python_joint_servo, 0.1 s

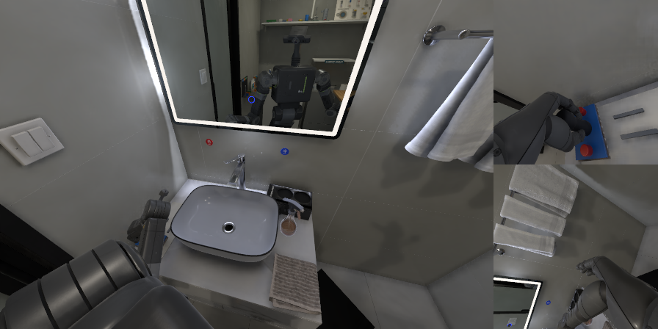R joints -6 32 45 121 93 -70 74, 384 -362 1127, 41 91 9, 85 -35 -38, 96, tips 15 -12 123, 21 106 124, 4 106 125, -13 107 122, -28 104 102. L joints -9 12 49 108 -22 -99 75, 133 613 791, 3 6 -100, 61 -79 -3, 18, tips 16 -31 124, 24 -63 125, 7 -64 125, -10 -43 56, -22 -41 51. Torso joints 333. Base. Head 35 36. Camera 67 51 1440, 65 47 -60, 58 -82 -1
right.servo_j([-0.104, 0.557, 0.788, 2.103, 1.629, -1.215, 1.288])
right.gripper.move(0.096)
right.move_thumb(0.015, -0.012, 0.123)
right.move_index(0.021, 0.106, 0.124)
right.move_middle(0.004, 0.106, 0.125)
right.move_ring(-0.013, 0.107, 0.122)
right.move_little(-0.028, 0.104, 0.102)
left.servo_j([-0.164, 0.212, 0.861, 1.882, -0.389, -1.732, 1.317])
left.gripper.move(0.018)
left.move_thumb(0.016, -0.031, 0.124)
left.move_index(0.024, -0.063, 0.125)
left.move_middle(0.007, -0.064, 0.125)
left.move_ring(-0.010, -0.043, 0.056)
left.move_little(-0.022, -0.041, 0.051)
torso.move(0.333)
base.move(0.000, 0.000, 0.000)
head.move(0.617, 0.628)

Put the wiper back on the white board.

right.servo_j([-0.104, 0.556, 0.788, 2.103, 1.629, -1.214, 1.287])
left.servo_j([-0.165, 0.208, 0.859, 1.872, -0.392, -1.718, 1.323])
left.gripper.move(0.003)
left.move_thumb(0.018, -0.053, 0.117)
left.move_index(0.021, -0.051, 0.121)
left.move_middle(0.006, -0.053, 0.120)
head.move(0.614, 0.627)
